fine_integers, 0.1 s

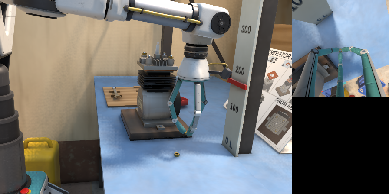R 653 -389 827, 0 0 -100, -84 -55 0, 10, tips 0 -12 199, 10 6 199, -10 5 199. Camera 443 -1052 1121, 13 95 -29, 99 -12 5
65254,-38856,82690,-27628,14906,44,1038,0,-1184,19892,1036,574,19902,-967,541,19920

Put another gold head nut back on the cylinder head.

63901,-36717,89256,-30817,6035,80,0,0,-1013,19848,795,428,19830,-729,394,19846
